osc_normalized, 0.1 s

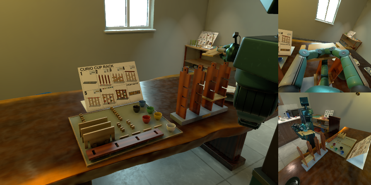R 565 -233 421, 100 -1 -6, -2 -96 -26, 2, tips 0 -6 148, 6 3 148, -13 8 151. Base. Camera -318 462 605, 89 -24 -39, -25 -97 2

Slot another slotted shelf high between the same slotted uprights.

[-0.071, -0.111, -0.073, 0.018, -0.015, -0.018, 0.66, 0.000, 0.000, 0.000, 0.000, 0.000, 0.000, 0.000, 0.000, 0.000, 0.000, 0.000, 0.000]
